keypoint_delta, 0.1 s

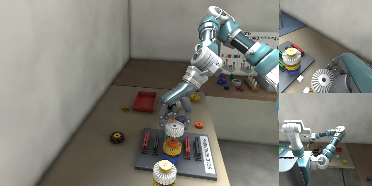R 111 362 492, 3 93 -36, -100 0 -9, 34, tips 15 15 124, 15 81 125, 6 45 63, -10 43 56, -22 42 50. Base. Camera 538, 0 45 89, 100 -1 0

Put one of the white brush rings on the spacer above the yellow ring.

R500511500486501499516501502t501514498i501486499m500500500r500500500l500500500
